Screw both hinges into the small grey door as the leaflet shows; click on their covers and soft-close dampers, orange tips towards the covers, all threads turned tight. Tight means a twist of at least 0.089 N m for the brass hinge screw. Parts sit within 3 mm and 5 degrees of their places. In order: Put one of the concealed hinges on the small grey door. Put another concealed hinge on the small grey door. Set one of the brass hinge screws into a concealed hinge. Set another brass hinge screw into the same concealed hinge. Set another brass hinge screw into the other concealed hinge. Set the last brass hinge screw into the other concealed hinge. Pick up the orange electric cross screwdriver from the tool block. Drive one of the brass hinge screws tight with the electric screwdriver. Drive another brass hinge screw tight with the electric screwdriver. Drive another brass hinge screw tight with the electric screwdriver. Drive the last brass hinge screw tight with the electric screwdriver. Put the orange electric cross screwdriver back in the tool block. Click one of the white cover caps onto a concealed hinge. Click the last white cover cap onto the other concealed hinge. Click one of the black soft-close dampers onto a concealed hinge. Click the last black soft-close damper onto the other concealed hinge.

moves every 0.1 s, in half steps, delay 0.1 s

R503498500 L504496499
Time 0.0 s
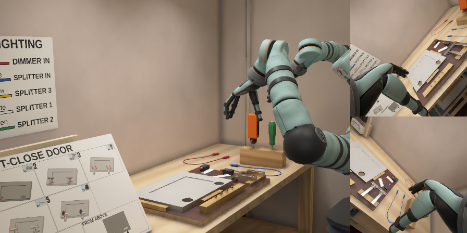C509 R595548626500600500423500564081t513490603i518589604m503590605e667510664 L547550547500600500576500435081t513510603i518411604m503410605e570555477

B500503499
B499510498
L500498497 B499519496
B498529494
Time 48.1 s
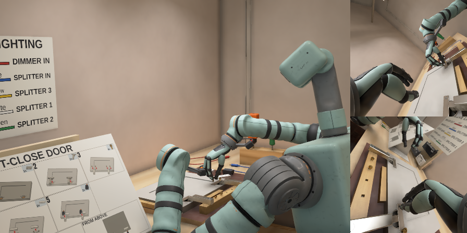C509 R530610599493600498402493479002t513532605i518547605m504547606e626580619 L499593561501579561498561421022t513478604i518444605m504443606e494626466

R502498499500512500500
R502498496500524500500
R502498496501538502500
R500500497501550502500
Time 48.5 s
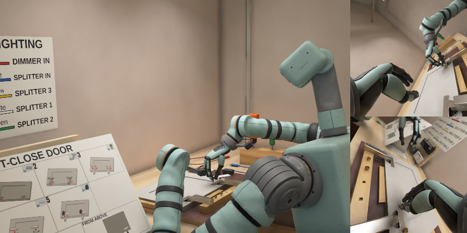C509 R530610599493600499401493492002t513532605i518547605m504547606e627578619 L499594561501579561498561421022t513478604i518444605m504443606e494626466

R500500497500552500500
R502500496500550500500
R500498497500542500500
R500498497500536500500
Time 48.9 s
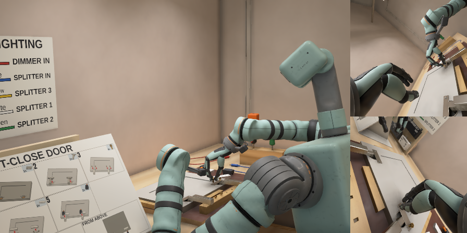C509 R530610599493600502405493530002t513532605i518547605m504547606e624575619 L499593561501579561498561421022t513478604i518444605m504443606e494626466

R500498497501526502500
R500498497501518502500
R503496498500510500500
hold
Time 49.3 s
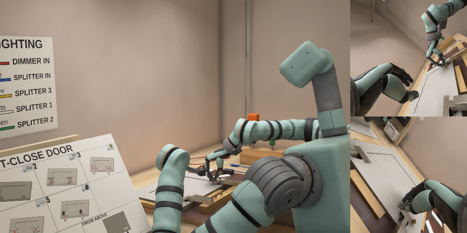C509 R530611598493600503412492546002t513532605i518547605m504547606e621574618 L499594561501579561498561421022t513478604i518444605m504443606e494626466

R502498499
hold
hold
R502500499
R500502497
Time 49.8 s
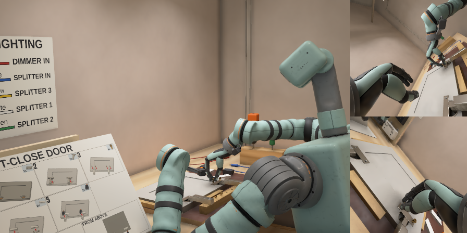C509 R530611598493600503412493547002t513532605i518547605m504547606e621574618 L499593561501579561498561421022t513478604i518444605m504443606e494626466

hold
R503500498
R503502498
hold
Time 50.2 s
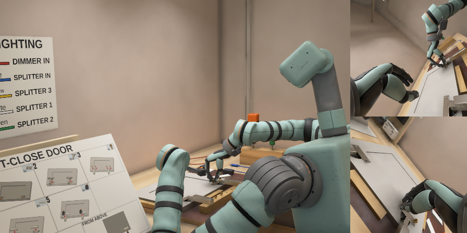C509 R530612598494600503412493547002t513532605i518547605m504547606e621574618 L499593561501579561498561421022t513478604i518444605m504443606e494626466

R502498499
hold
hold
R502498499
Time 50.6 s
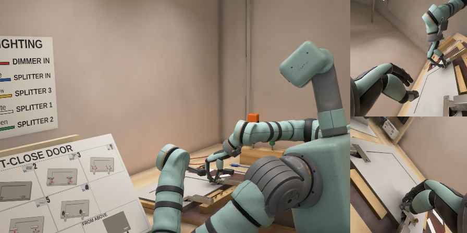C509 R530612598494600503412493547002t513532605i518547605m504547606e621575618 L499593561501579561498561421022t513478604i518444605m504443606e494626466

hold
R502500499
hold
hold
